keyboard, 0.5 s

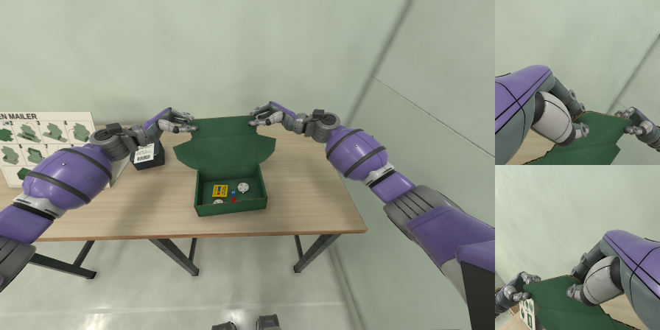R 13 287 463, -94 26 -22, -29 -30 91, 0, tips 16 41 124, 22 56 126, 6 52 124, -10 40 63. L -165 288 442, 96 26 3, -5 30 -95, 0, tips 16 -37 124, 24 -53 126, 6 -49 123, -10 -41 65. Base. Camera 571, 0 73 69, 100 0 0

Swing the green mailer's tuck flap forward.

R> d1 f3 s8 i20 j2 thumb -2 0 1 index 0 -1 -1 ring 0 1 -4 L> d1 f4 s9 i20 j3 thumb 1 -8 -5 index -2 7 -3 middle 0 3 -2 ring 0 0 -5
